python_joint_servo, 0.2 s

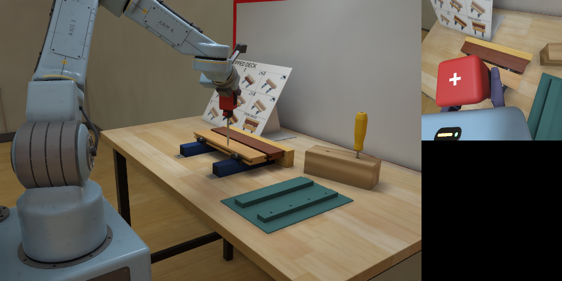R joints -66 40 -72 123 -43 -62 -95, 588 178 238, 72 42 -56, 50 -86 0, 41. Torso joints 517. Base. Camera -52 -665 431, 52 80 -31, 84 -55 0
arm.servo_j([-1.151, 0.703, -1.261, 2.138, -0.752, -1.074, -1.651])
arm.gripper.move(0.041)
torso.move(0.517)
base.move(0.000, 0.000, 0.000)

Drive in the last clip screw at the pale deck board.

arm.servo_j([-1.081, 0.721, -1.247, 2.120, -0.745, -1.130, -1.644])
arm.gripper.move(0.032)
